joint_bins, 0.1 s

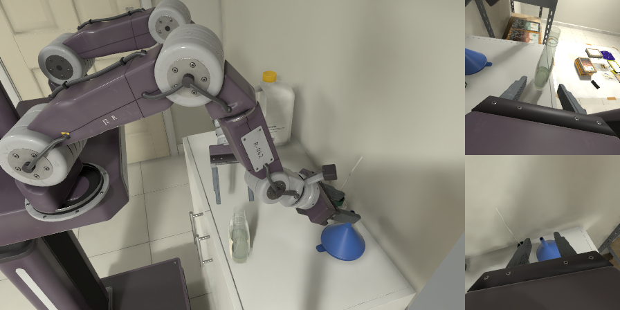R joints 17 56 105 -27 -35 17, 625 -284 968, 80 4 -60, -2 -100 -9, 56. L joints -18 66 93 80 51 -153, 401 -131 916, -14 -76 -64, -98 19 0, 76. Torso joints 756. Camera 247 -672 1529, 21 74 -64, 96 -29 -3

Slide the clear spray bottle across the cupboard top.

128 128 128 128 128 128 130 126 130 126 130 127 129 176 128
